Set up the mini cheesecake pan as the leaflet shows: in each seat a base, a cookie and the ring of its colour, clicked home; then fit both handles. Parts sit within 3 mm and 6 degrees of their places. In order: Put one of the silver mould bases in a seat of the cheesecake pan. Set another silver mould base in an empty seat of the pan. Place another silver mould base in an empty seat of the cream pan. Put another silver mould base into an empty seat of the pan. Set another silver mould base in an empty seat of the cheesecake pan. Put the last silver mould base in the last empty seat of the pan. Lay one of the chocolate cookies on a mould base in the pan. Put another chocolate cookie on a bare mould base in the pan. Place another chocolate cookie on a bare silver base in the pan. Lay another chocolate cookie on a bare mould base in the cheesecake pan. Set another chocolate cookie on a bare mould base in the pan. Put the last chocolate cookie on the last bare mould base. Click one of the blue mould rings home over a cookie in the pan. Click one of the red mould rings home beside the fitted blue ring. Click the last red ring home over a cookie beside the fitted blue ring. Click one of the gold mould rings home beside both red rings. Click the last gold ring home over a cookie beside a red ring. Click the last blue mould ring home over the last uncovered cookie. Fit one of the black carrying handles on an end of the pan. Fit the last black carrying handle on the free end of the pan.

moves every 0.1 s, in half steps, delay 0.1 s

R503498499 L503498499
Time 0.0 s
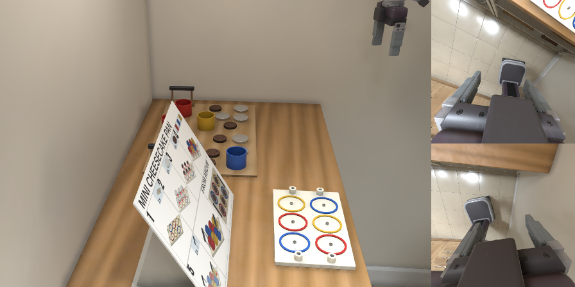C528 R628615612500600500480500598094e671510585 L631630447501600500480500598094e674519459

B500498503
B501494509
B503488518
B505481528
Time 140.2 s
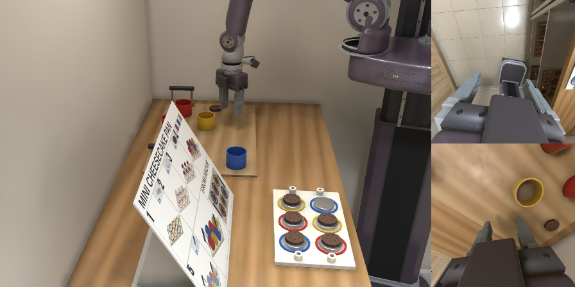C528 R513666616500600499430501572053e535544607 L666630457500600501405500532094e678519500

R466496607e511530555
R466498602e509536549
R469502595e505544544
R474506583e505546539
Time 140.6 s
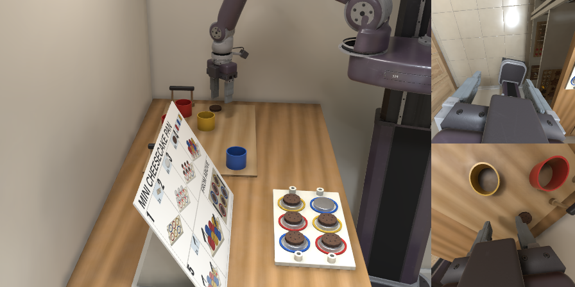C528 R506666638500600499430501572053e538550618 L666630457500600501405500532094e678519500

R482512560e503542528
R489516538e499536516
R495514516e497524508
R499508504e499512502
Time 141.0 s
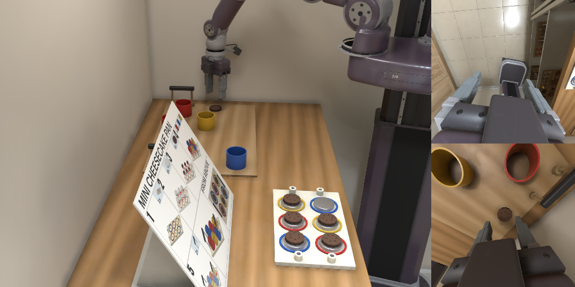C528 R502668652500600499430501572053e538559624 L666630457500600501405500532094e678519500

hold
hold
hold
hold
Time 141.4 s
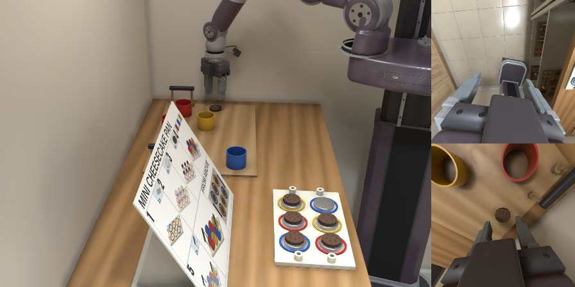C528 R501670652500600500430500572053e538560625 L666630457500600501405500532094e678520500

hold
hold
R501498498
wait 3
R504518498
R506536499
R504542501
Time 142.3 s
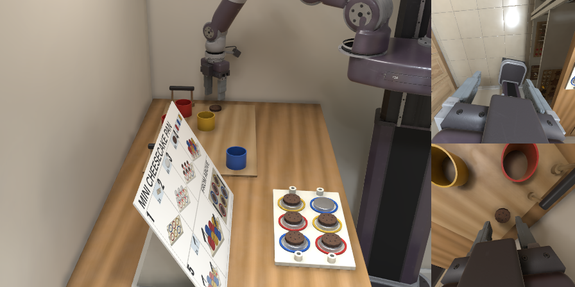C528 R501671652500600500430500572053e538561625 L666630457500600501405500532094e678520500

R502538501
R503528499
R503520499
R503510499
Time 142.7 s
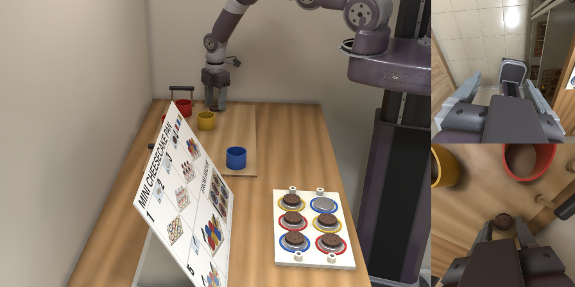C528 R502680652500600500430500572053e537568626 L666630457500600501405500532094e678520500

R501504498
R501500498
hold
hold
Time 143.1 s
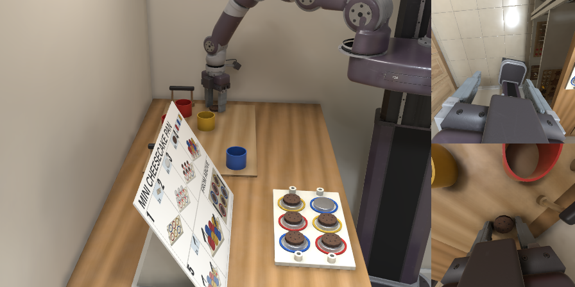C528 R502681652500600500430500572053e537570626 L666630457500600501405500532094e678520500

R502498501500500500497
hold
R503498499500500500497
hold
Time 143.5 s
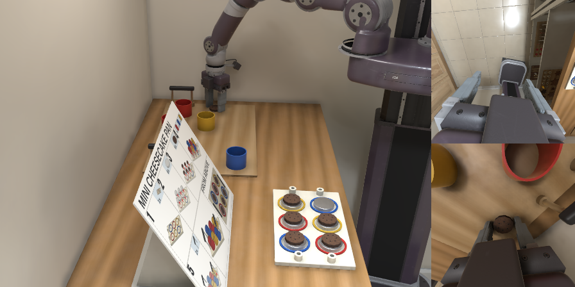C528 R502682652500600500430500572047e537570626 L666630457500600501405500532094e678520500

R501498498500500500497
hold
R502498501499500502497
hold
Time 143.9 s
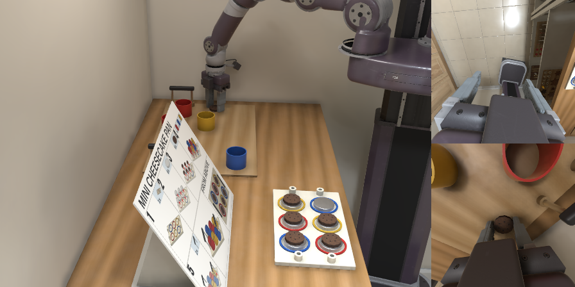C528 R501682652500600500430500572041e537570626 L666630457500600501405500532094e678520500

R503498499500500500497
hold
hold
hold
R502486501
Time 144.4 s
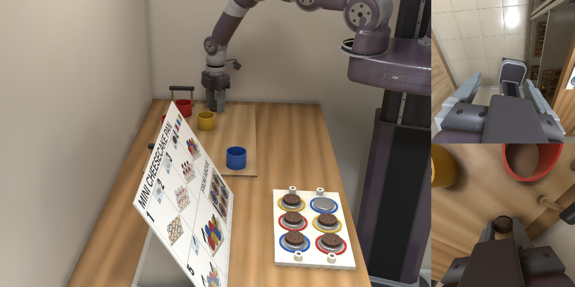C528 R502682652500600500430500572041e537570626 L666630457500600501405500532094e678520500

R503472499
R504454491
R507444478
R517446449
